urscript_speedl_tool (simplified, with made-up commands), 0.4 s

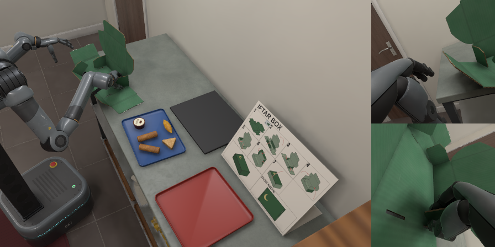R -350 1108 1318, 39 87 29, -30 -18 94, 0, tips 13 40 121, 24 53 122, 6 57 123, -14 60 121. L -696 1059 1547, 44 89 5, -65 36 -67, 96, tips 16 13 122, 29 -106 123, 6 -107 125, -18 -107 121. Base. Camera 1128, 0 73 69, 100 0 0

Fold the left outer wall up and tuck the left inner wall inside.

right: speedl(in_tool([0.000, 0.000, 0.000, 0.00, 0.00, 0.00]), a=5)
right: rq_move(255)
right: set_thumb([0.000, 0.000, 0.000])
right: set_index([0.000, 0.000, 0.000])
right: set_middle([0.000, 0.000, 0.000])
right: set_ring([0.000, 0.000, 0.000])
left: speedl(in_tool([0.128, 0.038, 0.060, 0.13, -0.16, -0.50]), a=5)
left: rq_move(0)
left: set_thumb([0.000, 0.000, 0.000])
left: set_index([0.000, 0.000, 0.000])
left: set_middle([0.000, 0.000, 0.000])
left: set_ring([0.000, 0.000, 0.000])
set_base([0.000, 0.000, 0.000])
